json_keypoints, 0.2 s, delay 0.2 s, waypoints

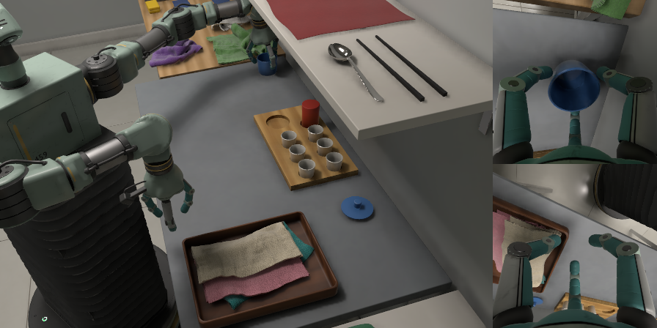R 461 60 114, 0 0 -100, -76 64 0, 50, tips 0 -33 147, 29 16 146, -29 17 146. L 103 868 50, 0 17 -99, -1 99 17, 78, tips 0 46 147, 41 -23 147, -41 -24 147. Base. Camera 1114 -368 899, -52 55 -65, 76 64 -6
{"right": {"points": [460.8, 60.2, 233.9, 487.6, 37.5, 113.9, 433.7, 83.0, 113.9], "thumb": [0.0, -33.2, 146.7], "index": [28.6, 16.4, 146.3], "middle": [-29.1, 16.5, 146.2]}, "left": {"points": [102.9, 847.4, 168.4, 102.4, 916.0, 58.5, 103.7, 819.9, 41.9], "thumb": [0.0, 45.9, 146.8], "index": [40.6, -23.1, 146.6], "middle": [-41.5, -23.6, 146.6]}, "base": [0.0, 0.0, 0.000]}

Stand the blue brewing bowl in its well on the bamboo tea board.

{"right": {"points": [461.5, 59.6, 233.6, 488.6, 36.6, 113.6, 434.1, 82.6, 113.6], "thumb": [0.0, -33.3, 146.2], "index": [28.3, 16.4, 146.3], "middle": [-29.0, 16.5, 146.2]}, "left": {"points": [102.9, 848.4, 168.9, 102.6, 905.9, 56.8, 103.1, 830.5, 44.2], "thumb": [0.0, 35.4, 144.9], "index": [27.8, -15.3, 144.8], "middle": [-29.3, -17.1, 144.6]}, "base": [0.3, -0.4, 0.000]}
